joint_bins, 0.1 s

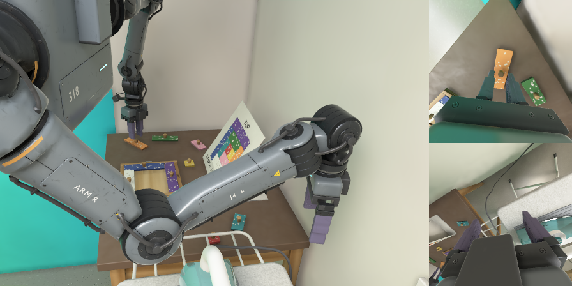R joints 30 -13 -26 83 5 -115 24, 526 4 275, 0 0 -100, 0 -100 0, 94. L joints 23 89 -131 77 18 12 61, -46 690 48, 0 0 -100, 56 83 0, 27. Torso joints 784. Base. Camera 354 -618 782, -6 87 -49, 99 10 6

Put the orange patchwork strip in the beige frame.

128 128 128 128 128 128 128 255 124 122 127 122 132 128 133 74 128 128 128 128
